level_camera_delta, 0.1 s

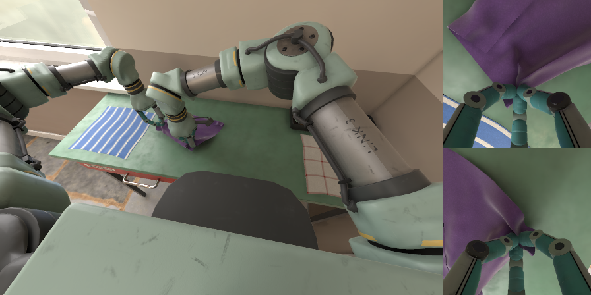R -120 458 336, 6 99 10, -52 12 -85, 0, tips 0 -6 147, 9 5 146, -6 2 147. L -260 462 435, 22 97 -11, 87 -25 -42, 0, tips 0 9 148, 9 -4 146, -5 1 144. Base. Head 10 56. Camera 1243, 0 83 56, 100 0 0

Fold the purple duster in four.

R506465494499494504543t500530478i465480467m536480463 L502468484501493500541t500468476i465519468m532514470 B500500500
